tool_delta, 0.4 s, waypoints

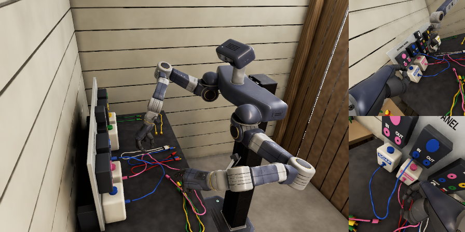R -122 805 1029, 29 96 -2, -91 27 -32, 24, tips 15 28 124, 24 66 125, 6 67 125, -10 40 66, -22 40 60. L 69 679 641, -21 94 27, 88 30 -37, 0, tips 32 -78 94, 29 -110 121, 5 -40 64, -10 -38 58, -22 -38 54. Base. Camera 1014, 1 51 86, 100 -2 0

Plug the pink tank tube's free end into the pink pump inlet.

R488472542490493451501t500501500i500500500m500500500r500500500l500500500 L500500500500500500500t500500500i500500500r500500501l500500500 B500500500
